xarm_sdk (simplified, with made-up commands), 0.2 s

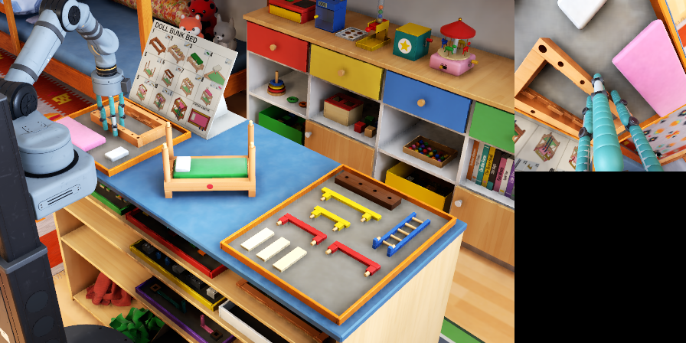R 470 320 29, 0 1 -100, -100 0 0, 46. Base. Camera -576 -1314 1106, 61 57 -55, 69 -73 1
arm.set_servo_cartesian([469.7, 320.0, 29.3, -179.9, 0.5, -90.2])
arm.set_gripper_position(308)
base.move(0.0, 0.0, 0.0)

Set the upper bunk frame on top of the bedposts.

arm.set_servo_cartesian([469.6, 319.9, 29.4, -179.5, 0.1, -90.2])
arm.set_gripper_position(136)
base.move(0.0, -0.1, 0.0)
